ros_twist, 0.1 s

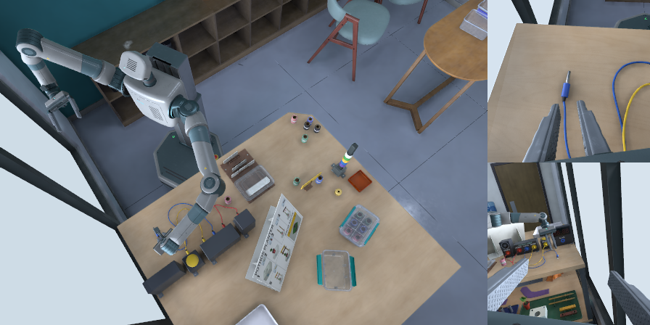R 411 -330 309, 50 84 -21, 78 -54 -32, 128. L 672 380 61, -8 -50 -86, -99 17 0, 28. Base. Camera 739 950 1786, -35 -21 -91, -48 88 -2

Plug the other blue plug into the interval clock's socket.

right_twist: {linear: {x: 0.000, y: 0.000, z: 0.000}, angular: {x: 0.00, y: 0.00, z: 0.00}}
right_gripper: {position: 0.128}
left_twist: {linear: {x: 0.009, y: -0.058, z: -0.020}, angular: {x: 0.00, y: 0.01, z: -0.53}}
left_gripper: {position: 0.028}
cmd_vel: {linear: {x: 0.000, y: 0.000}, angular: {z: 0.00}}
